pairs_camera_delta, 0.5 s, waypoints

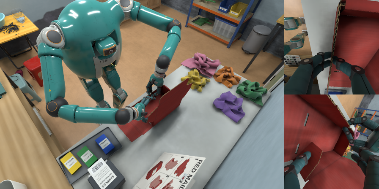R 49 78 911, 58 -9 81, 9 -98 -17, 101, tips 0 -60 145, 12 58 147, -12 57 147. L 61 -1 1010, -22 73 65, 68 59 -44, 0, tips 0 7 145, 12 -6 146, -12 -8 146. Base. Camera 1633, 2 -61 -79

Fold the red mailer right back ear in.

R: position x=+45 y=-3 z=+4 rotation rx=+3.7 ry=-0.5 rz=+5.3 grip=-3 thumb thumb_x=+0 thumb_y=+3 thumb_z=+0 index index_x=+0 index_y=+0 index_z=-1 middle middle_x=+0 middle_y=+1 middle_z=+0 | L: position x=+0 y=+2 z=+3 rotation rx=+0.2 ry=+0.0 rz=+0.0 thumb thumb_x=+0 thumb_y=-19 thumb_z=-10 index index_x=+0 index_y=+14 index_z=-6 middle middle_x=+0 middle_y=+16 middle_z=-8 | base forward=+0 left=+0 turn_left=+0.0
